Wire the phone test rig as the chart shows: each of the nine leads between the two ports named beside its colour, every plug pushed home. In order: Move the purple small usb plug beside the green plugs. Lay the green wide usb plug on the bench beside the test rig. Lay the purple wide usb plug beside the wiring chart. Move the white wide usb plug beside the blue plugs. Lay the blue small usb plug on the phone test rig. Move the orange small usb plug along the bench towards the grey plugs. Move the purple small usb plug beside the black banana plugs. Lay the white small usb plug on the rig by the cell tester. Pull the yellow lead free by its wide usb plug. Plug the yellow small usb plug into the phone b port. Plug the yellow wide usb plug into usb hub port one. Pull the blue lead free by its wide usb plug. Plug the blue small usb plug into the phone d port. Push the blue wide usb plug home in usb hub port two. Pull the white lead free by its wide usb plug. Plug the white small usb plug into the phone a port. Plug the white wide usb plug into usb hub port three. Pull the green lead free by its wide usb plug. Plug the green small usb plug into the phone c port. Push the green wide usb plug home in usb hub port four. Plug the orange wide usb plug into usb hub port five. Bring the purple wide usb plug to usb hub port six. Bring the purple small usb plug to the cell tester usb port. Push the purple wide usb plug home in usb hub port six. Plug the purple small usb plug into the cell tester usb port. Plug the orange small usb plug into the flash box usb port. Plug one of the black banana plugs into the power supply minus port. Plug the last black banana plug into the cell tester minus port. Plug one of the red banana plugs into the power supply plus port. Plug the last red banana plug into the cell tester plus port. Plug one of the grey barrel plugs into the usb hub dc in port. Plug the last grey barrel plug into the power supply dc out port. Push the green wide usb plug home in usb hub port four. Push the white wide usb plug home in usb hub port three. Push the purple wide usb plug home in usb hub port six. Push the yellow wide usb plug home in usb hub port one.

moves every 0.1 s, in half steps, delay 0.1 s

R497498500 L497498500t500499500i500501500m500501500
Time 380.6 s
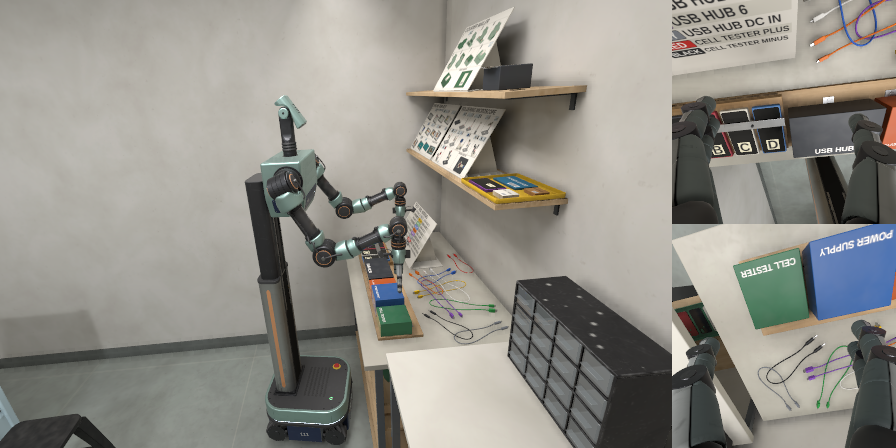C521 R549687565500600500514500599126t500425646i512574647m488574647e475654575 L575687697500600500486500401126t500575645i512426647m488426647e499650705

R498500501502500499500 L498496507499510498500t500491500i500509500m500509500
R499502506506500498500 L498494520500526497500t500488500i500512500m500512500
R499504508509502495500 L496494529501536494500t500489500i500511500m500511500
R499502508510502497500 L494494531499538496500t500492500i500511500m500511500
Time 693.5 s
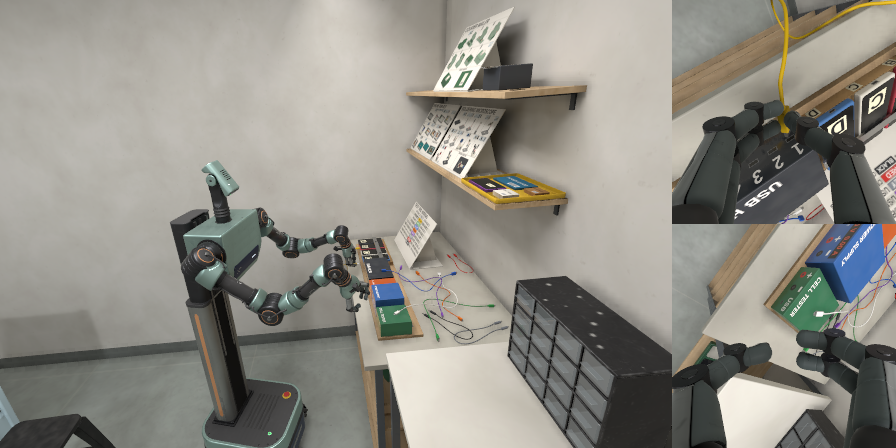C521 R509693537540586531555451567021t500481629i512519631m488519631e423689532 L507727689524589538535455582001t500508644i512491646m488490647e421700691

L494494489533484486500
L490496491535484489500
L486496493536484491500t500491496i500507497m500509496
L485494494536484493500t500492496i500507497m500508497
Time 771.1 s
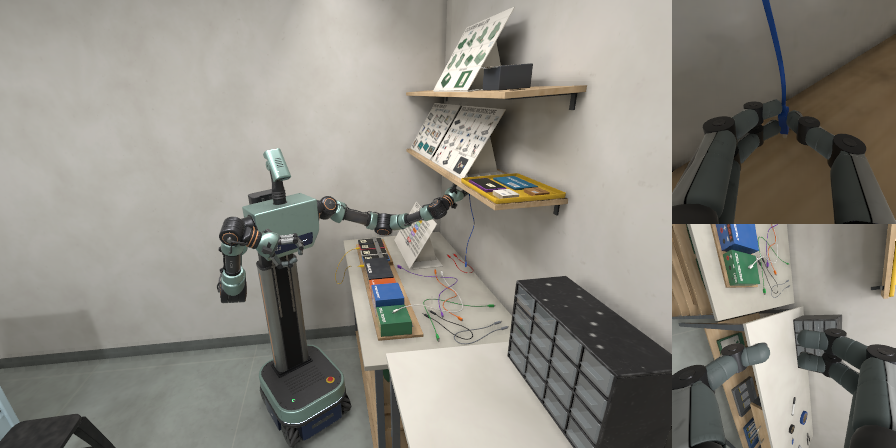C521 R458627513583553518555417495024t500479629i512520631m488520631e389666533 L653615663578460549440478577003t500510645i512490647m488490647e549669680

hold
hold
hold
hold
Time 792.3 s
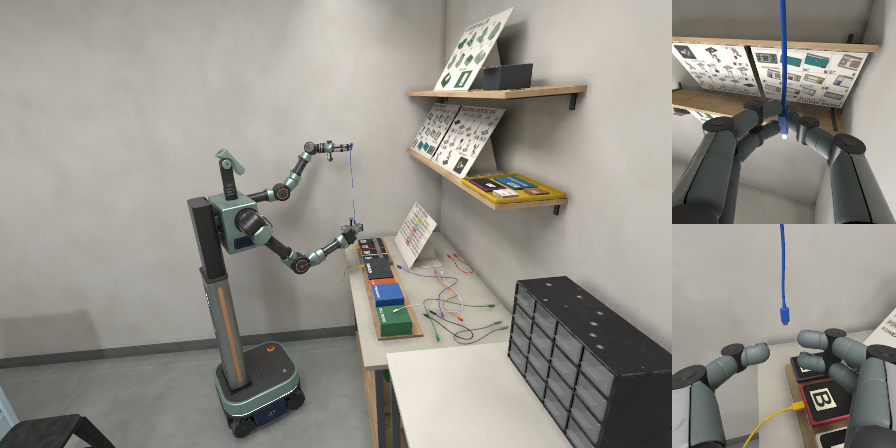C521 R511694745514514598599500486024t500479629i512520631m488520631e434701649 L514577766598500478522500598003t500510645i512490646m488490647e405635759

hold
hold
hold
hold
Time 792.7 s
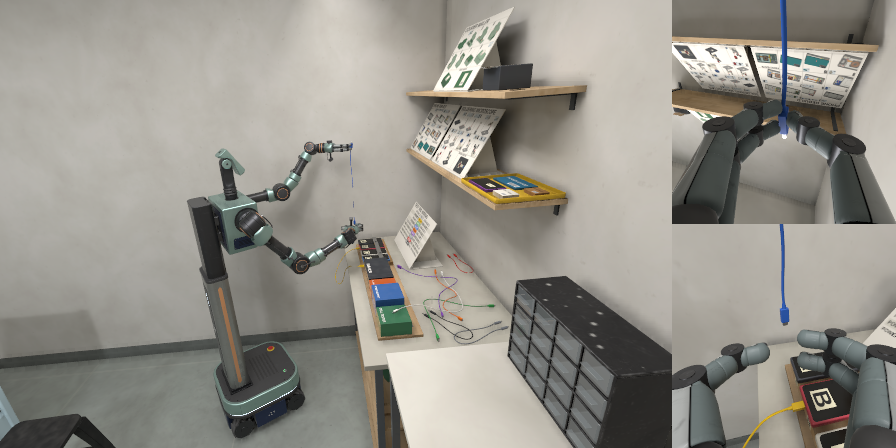C521 R511694745514514598599500486024t500479629i512520631m488520631e434701649 L514577766598500478522500598003t500510645i512490646m488490647e405635759

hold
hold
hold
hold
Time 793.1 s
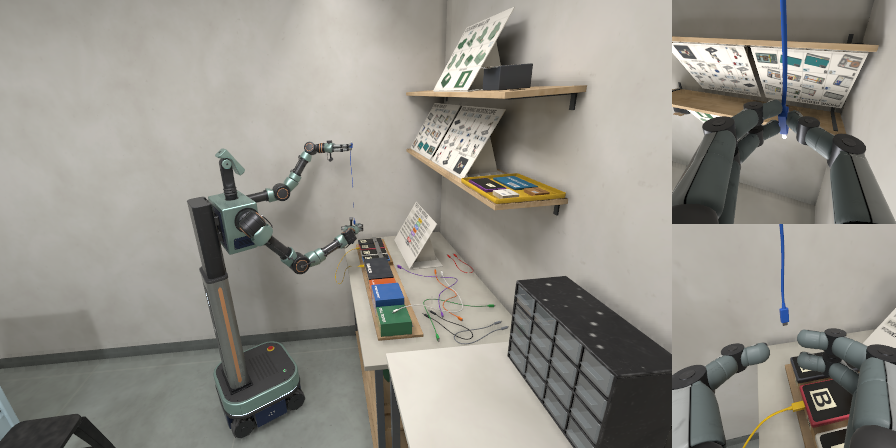C521 R511694745514514598599500486024t500479629i512520631m488520631e434701649 L514577766598500478522500598003t500510645i512490646m488490647e405635759

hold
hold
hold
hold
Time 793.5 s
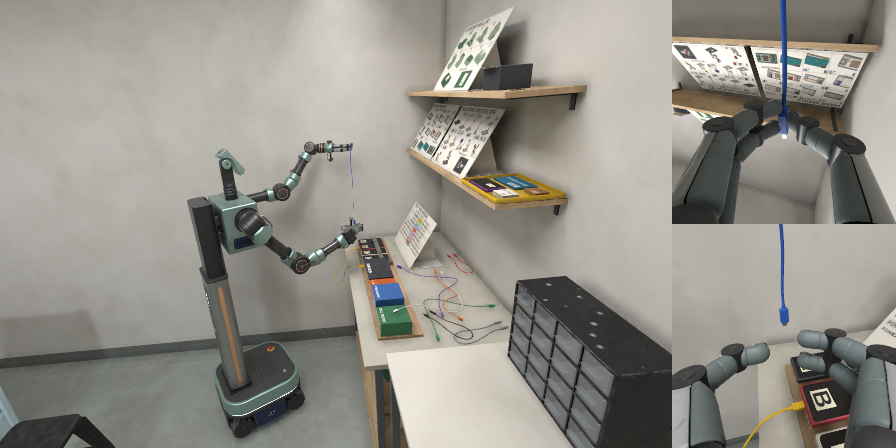C521 R511694745514514598599500486024t500479629i512520631m488520631e434701649 L514577766598500478522500598003t500510645i512490646m488490647e405635759

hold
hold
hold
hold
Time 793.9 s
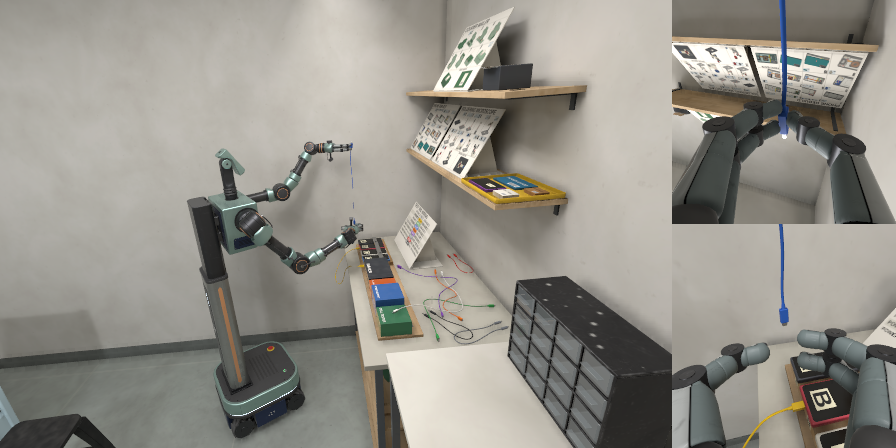C521 R511694745514514598599500486024t500479629i512520631m488520631e434701649 L514577766598500478522500598003t500510645i512490646m488490647e405635759

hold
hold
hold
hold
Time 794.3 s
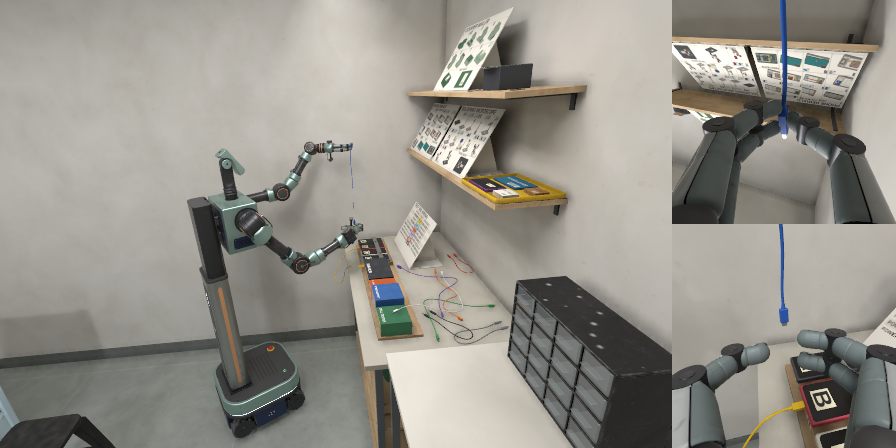C521 R511694745514514598599500486024t500479629i512520631m488520631e434701649 L514577766598500478522500598003t500510645i512490646m488490647e405635759

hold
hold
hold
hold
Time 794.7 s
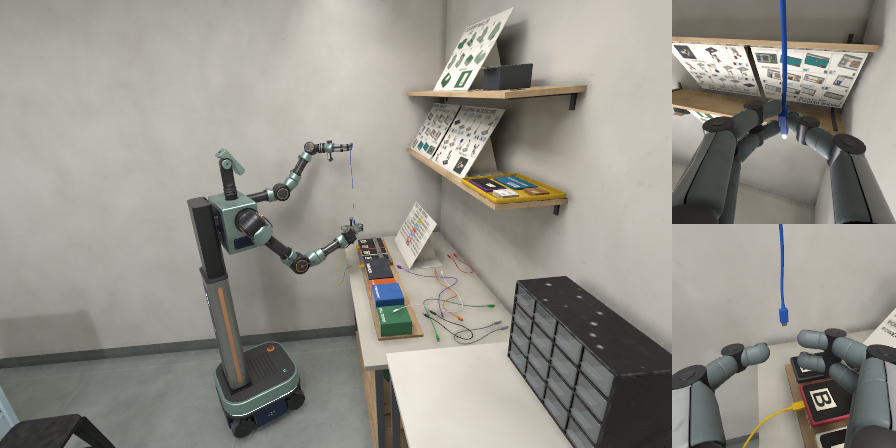C521 R511694745514514598599500486024t500479629i512520631m488520631e434701649 L514577766598500478522500598003t500510645i512490646m488490647e405635759

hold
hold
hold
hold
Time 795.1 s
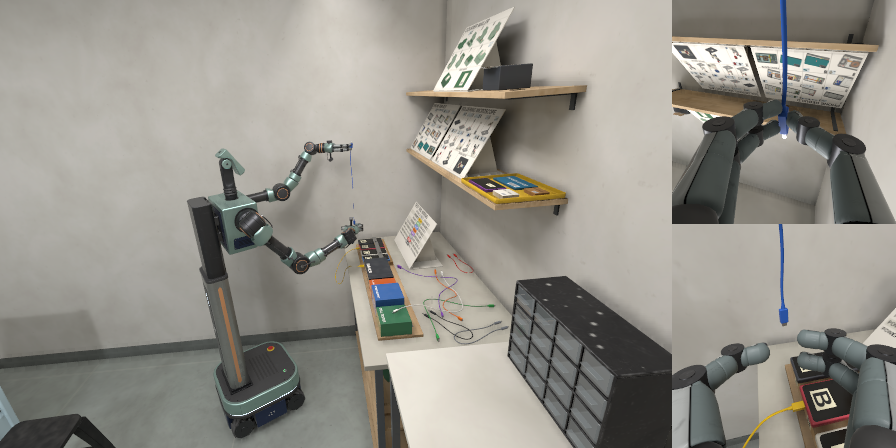C521 R511694745514514598599500486024t500479629i512520631m488520631e434701649 L514577766598500478522500598003t500510645i512490646m488490647e405635759

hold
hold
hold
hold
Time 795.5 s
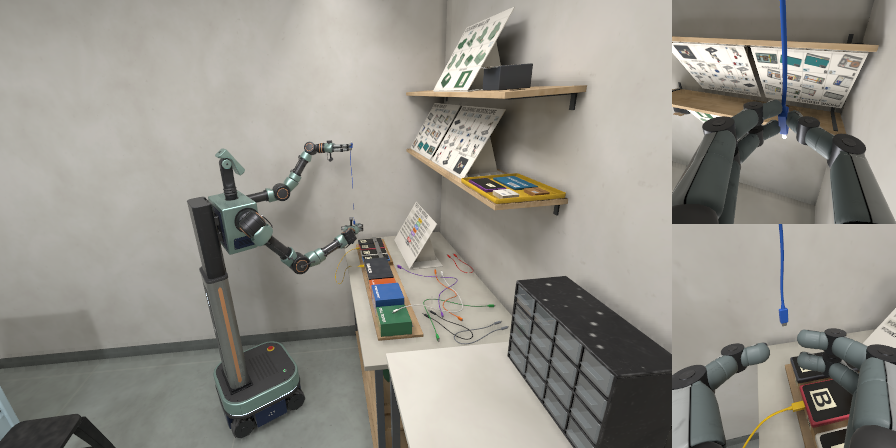C521 R511694745514514598599500486024t500479629i512520631m488520631e434701649 L514577766598500478522500598003t500510645i512490646m488490647e405635759

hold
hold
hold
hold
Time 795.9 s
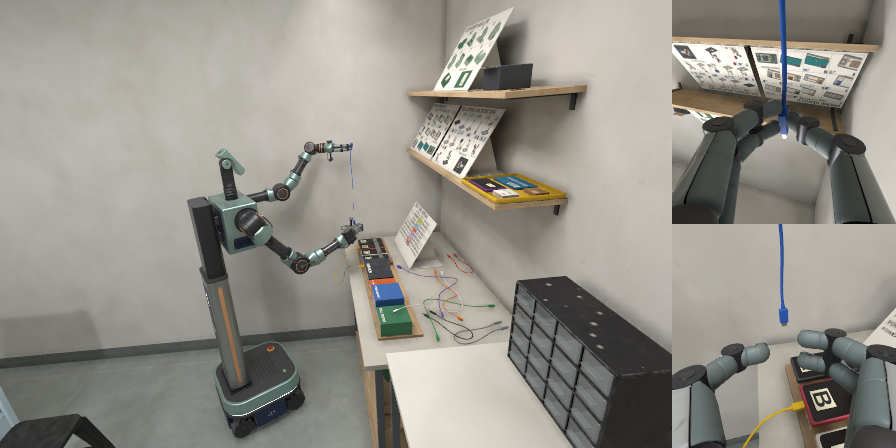C521 R511694745514514598599500486024t500479629i512520631m488520631e434701649 L514577766598500478522500598003t500510645i512490646m488490647e405635759

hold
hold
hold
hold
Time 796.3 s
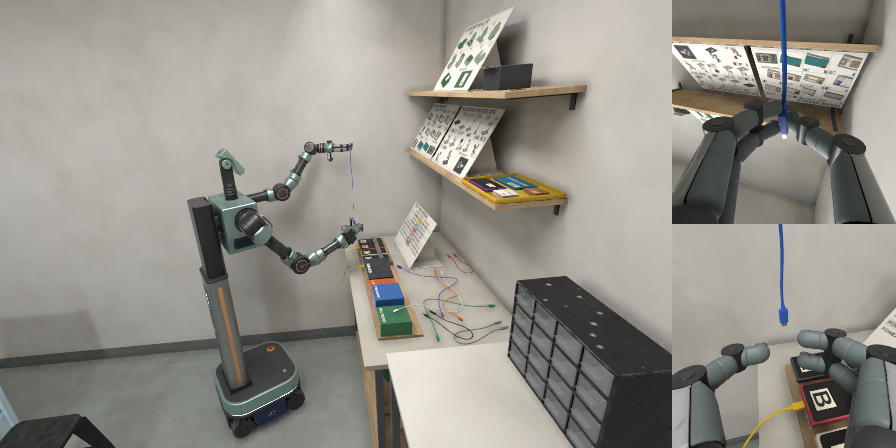C521 R511694745514514598599500486024t500479629i512520631m488520631e434701649 L514577766598500478522500598003t500510645i512490646m488490647e405635759

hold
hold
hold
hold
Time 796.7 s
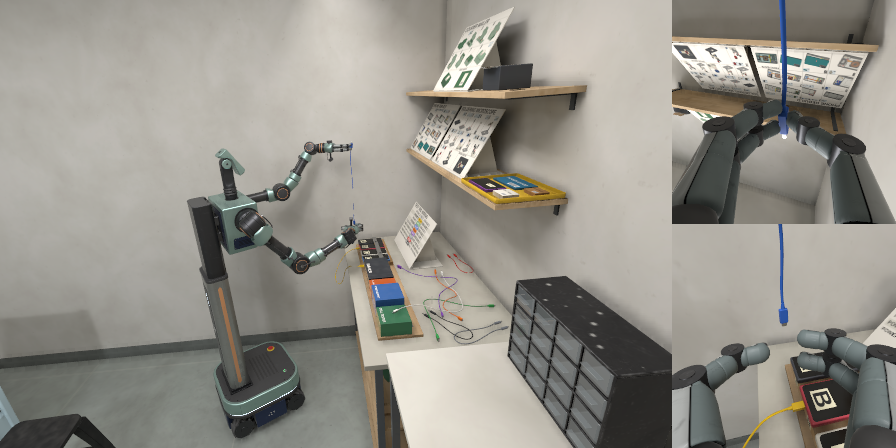C521 R511694745514514598599500486024t500479629i512520631m488520631e434701649 L514577766598500478522500598003t500510645i512490646m488490647e405635759

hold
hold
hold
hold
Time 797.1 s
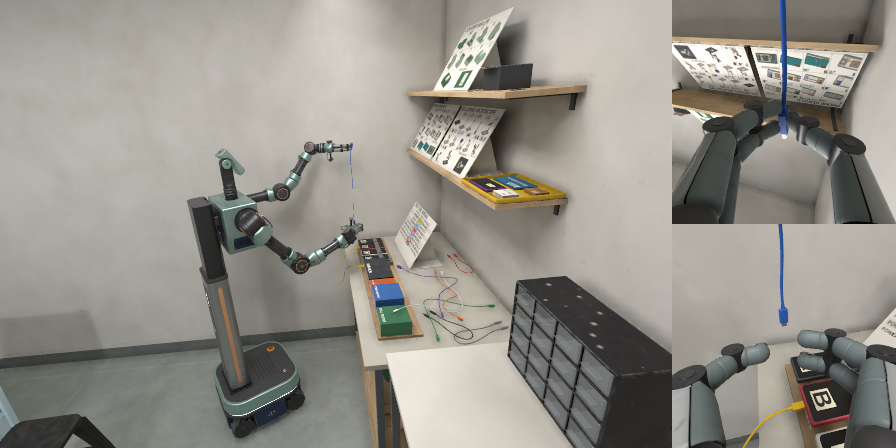C521 R511694745514514598599500486024t500479629i512520631m488520631e434701649 L514577766598500478522500598003t500510645i512490646m488490647e405635759

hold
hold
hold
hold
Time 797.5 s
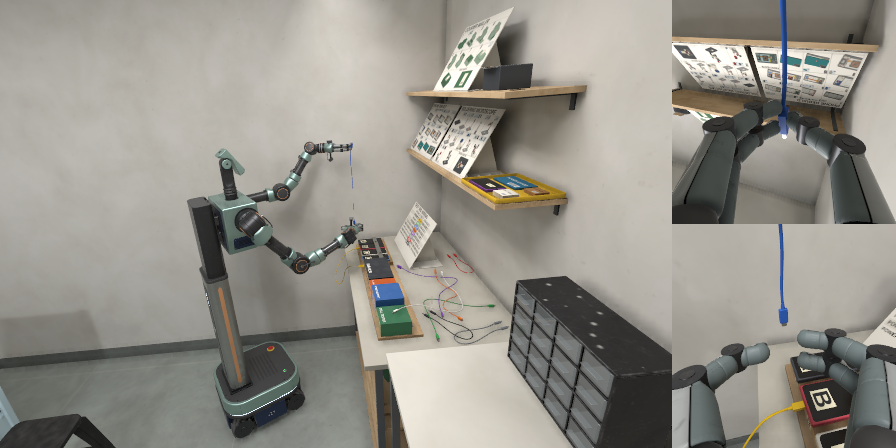C521 R511694745514514598599500486024t500479629i512520631m488520631e434701649 L514577766598500478522500598003t500510645i512490646m488490647e405635759

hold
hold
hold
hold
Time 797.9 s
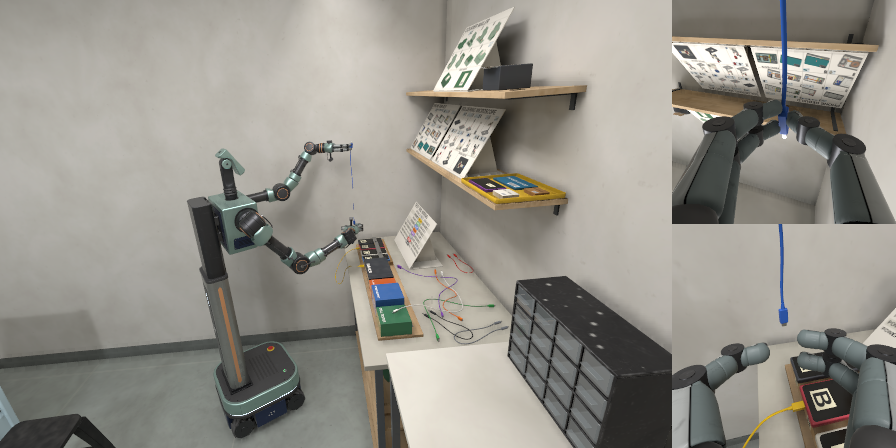C521 R511694745514514598599500486024t500479629i512520631m488520631e434701649 L514577766598500478522500598003t500510645i512490646m488490647e405635759

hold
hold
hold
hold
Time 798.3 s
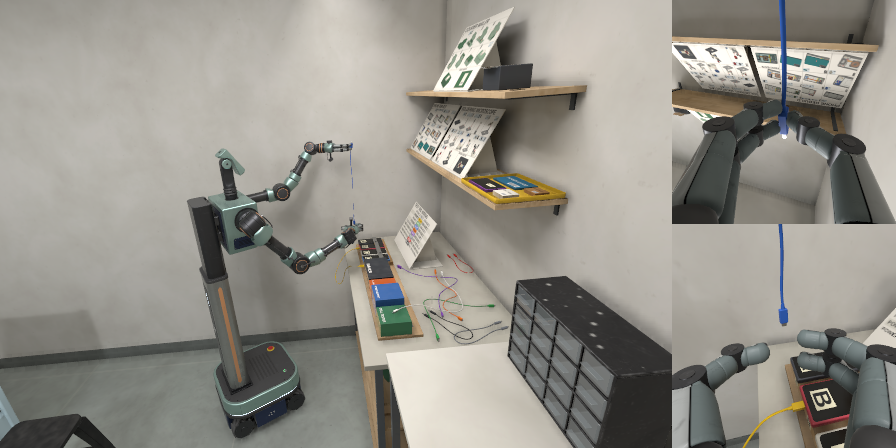C521 R511694745514514598599500486024t500479629i512520631m488520631e434701649 L514577766598500478522500598003t500510645i512490646m488490647e405635759

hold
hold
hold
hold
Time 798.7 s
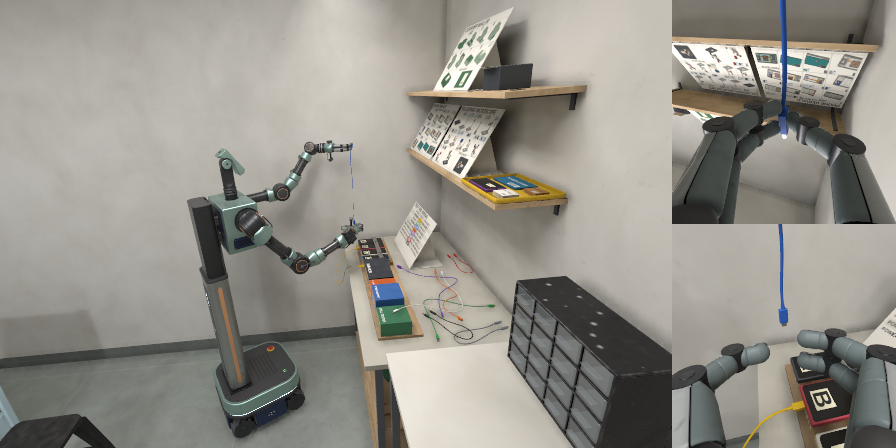C521 R511694745514514598599500486024t500479629i512520631m488520631e434701649 L514577766598500478522500598003t500510645i512490646m488490647e405635759

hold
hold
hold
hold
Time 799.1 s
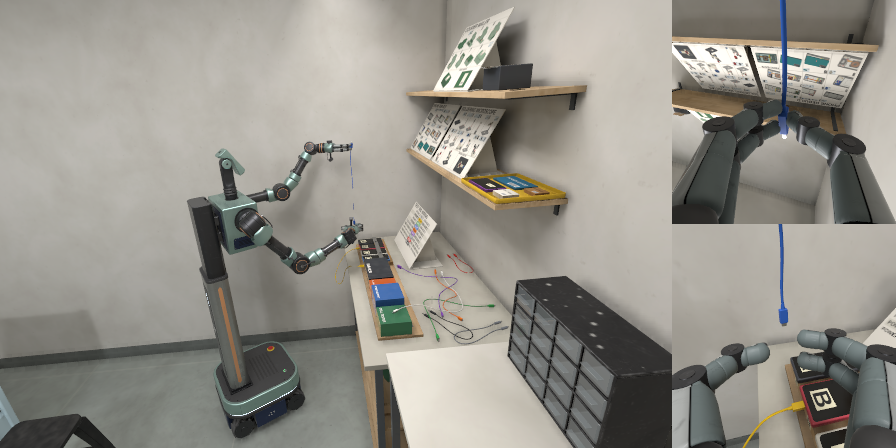C521 R511694745514514598599500486024t500479629i512520631m488520631e434701649 L514577766598500478522500598003t500510645i512490646m488490647e405635759

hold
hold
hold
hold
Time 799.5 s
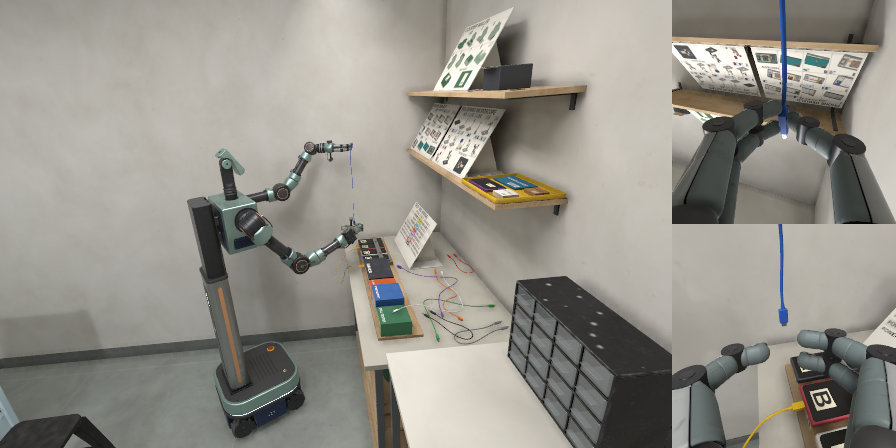C521 R511694745514514598599500486024t500479629i512520631m488520631e434701649 L514577766598500478522500598003t500510645i512490646m488490647e405635759

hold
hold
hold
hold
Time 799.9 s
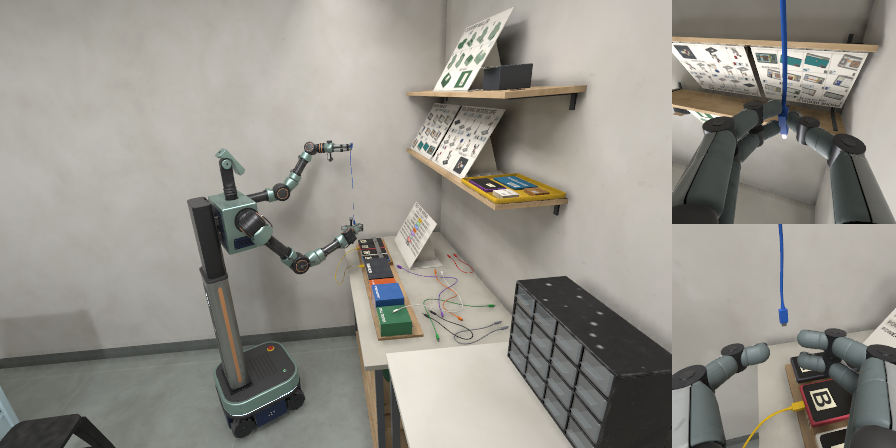C521 R511694745514514598599500486024t500479629i512520631m488520631e434701649 L514577766598500478522500598003t500510645i512490646m488490647e405635759

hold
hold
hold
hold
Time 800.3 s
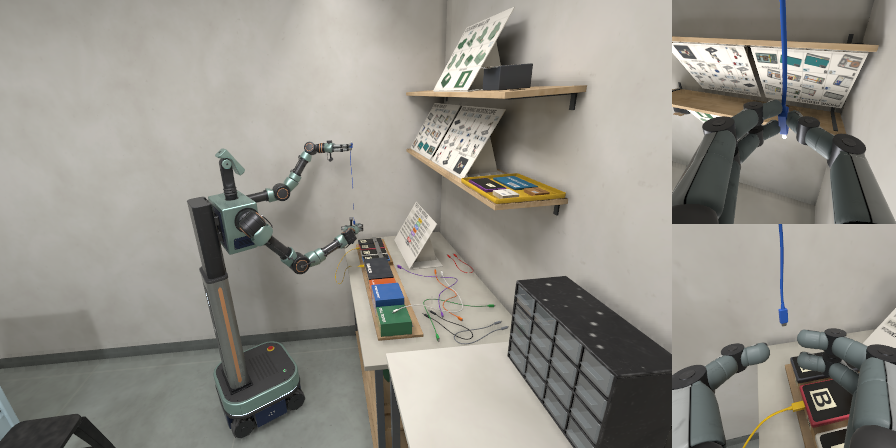C521 R511694745514514598599500486024t500479629i512520631m488520631e434701649 L514577766598500478522500598003t500510645i512490646m488490647e405635759

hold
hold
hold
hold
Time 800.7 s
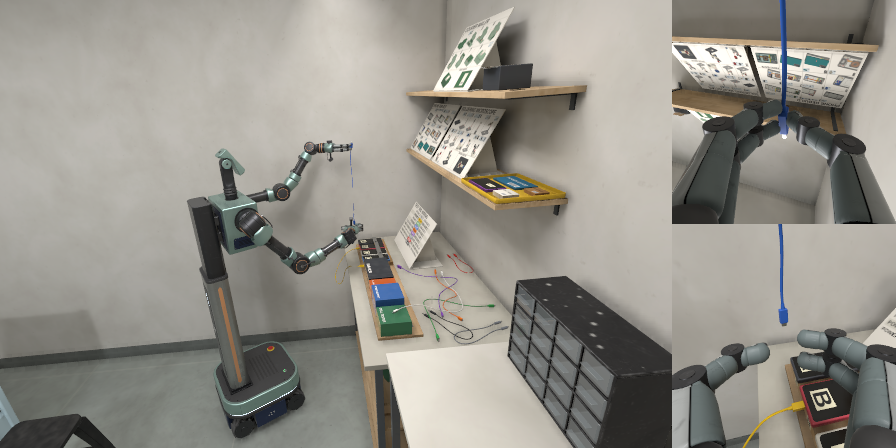C521 R511694745514514598599500486024t500479629i512520631m488520631e434701649 L514577766598500478522500598003t500510645i512490646m488490647e405635759

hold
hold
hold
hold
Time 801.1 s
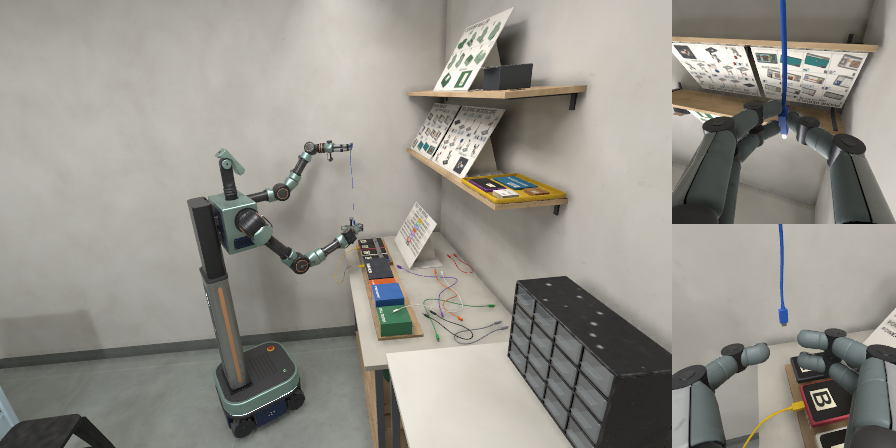C521 R511694745514514598599500486024t500479629i512520631m488520631e434701649 L514577766598500478522500598003t500510645i512490646m488490647e405635759

R502496530504498499500
R507496562509496498500
R506496576510494497500
R505498566507496496500
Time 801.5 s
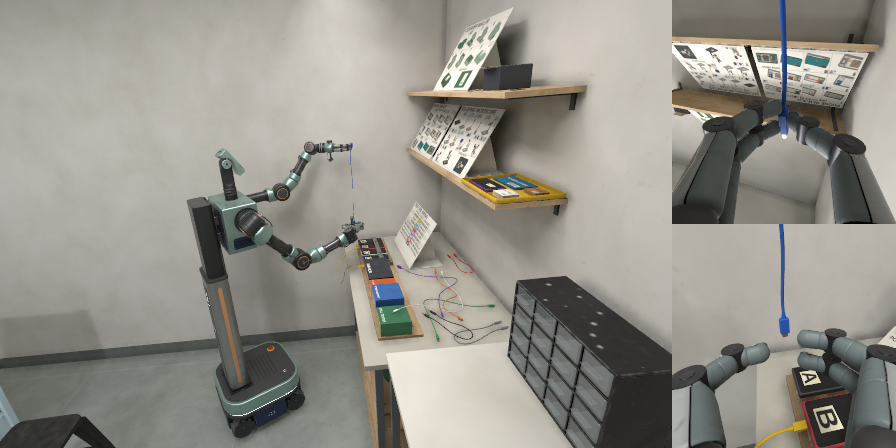C521 R512694754512510599599499488024t500479629i512520631m488520631e436698654 L514577766598500478522500598003t500510645i512490646m488490647e405635759

R504498551
R501498538
R500498531
R502498530
